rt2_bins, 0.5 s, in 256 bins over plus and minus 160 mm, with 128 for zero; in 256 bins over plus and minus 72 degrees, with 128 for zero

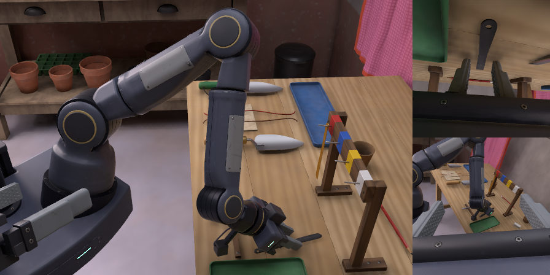R 393 -78 427, -14 97 -21, 91 21 35, 110. L 466 387 18, 39 63 -67, -85 52 0, 30. Camera 760 -226 773, -53 60 -60, 75 66 0

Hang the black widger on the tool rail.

0 128 128 128 128 128 128 0 128 129 126 127 129 128 254
